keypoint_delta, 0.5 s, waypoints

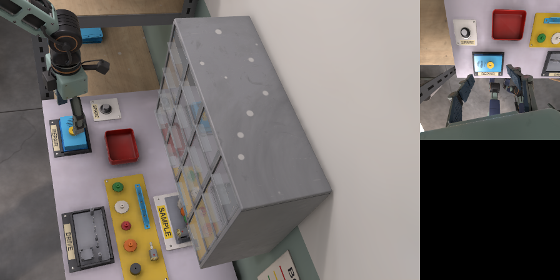R -151 940 660, 0 100 0, 54 0 -84, 90. Base. Camera 1059, 19 81 55, 97 -22 0

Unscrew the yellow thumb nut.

R499529505513499509488500495 B500500500
